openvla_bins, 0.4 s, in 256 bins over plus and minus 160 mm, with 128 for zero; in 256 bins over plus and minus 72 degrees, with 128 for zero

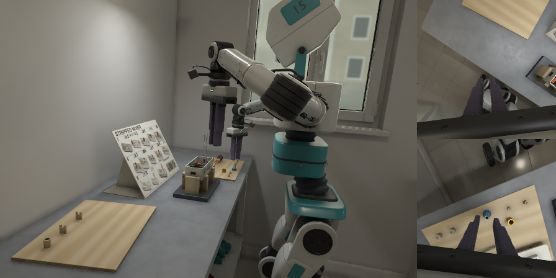R 147 101 1600, -6 98 20, -70 10 -71, 32. L 20 7 886, -7 98 20, -48 -20 86, 15. Base. Camera 486, 6 -98 -20

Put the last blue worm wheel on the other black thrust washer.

127 145 130 128 128 128 64 128 128 128 128 128 128 30 128 128 128
